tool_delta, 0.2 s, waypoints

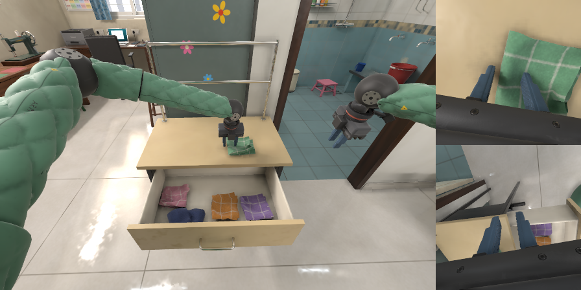R 417 394 496, -1 98 20, 3 20 -98, 25. L 56 545 671, 0 98 20, 100 -1 4, 42. Base. Head 0 39. Camera 1366, 0 64 77, 100 0 0

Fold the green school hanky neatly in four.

R500500501 L500501504500500500500 B500500500
